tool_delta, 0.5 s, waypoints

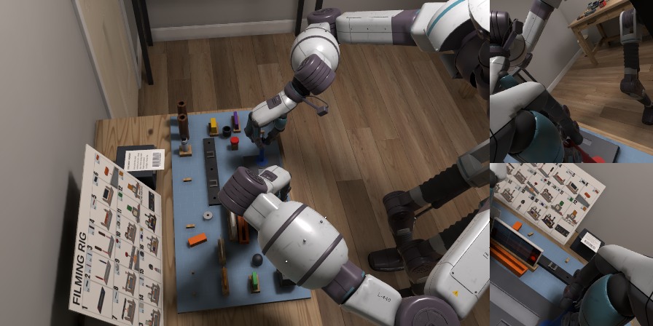R 70 1050 885, -8 100 -3, -98 -8 -20, 2, tips 21 45 152, 34 67 154, 9 69 154. L 91 1048 673, 3 100 9, -50 9 -86, 2, tips 22 -47 153, 34 -70 154, 8 -68 154. Base. Camera 1167, 1 79 61, 100 -1 0

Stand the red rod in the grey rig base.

R502499500499496535498t502510497i498494498m499494497 L499499500499505534498t501489497i498505498m500505498 B500500500
